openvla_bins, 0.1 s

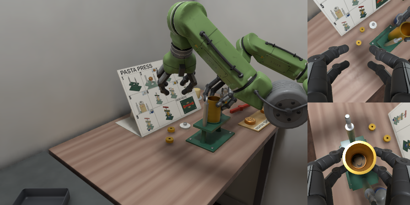R 235 2 950, -50 86 3, -55 -35 76, 47, tips 20 -30 146, 18 33 146, -18 29 146, -18 -28 146. L 68 -50 796, -4 59 80, 100 -4 8, 38, tips 18 27 147, 18 -27 146, -18 -27 146, -18 27 146. Base. Camera 522, 0 -92 -39

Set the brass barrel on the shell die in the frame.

128 128 128 128 128 128 99 128 127 128 128 129 128 128 129 128 128 127 128 128 128 128 128 128 128 78 128 128 128 128 128 128 128 128 128 128 128 128 128 128 128
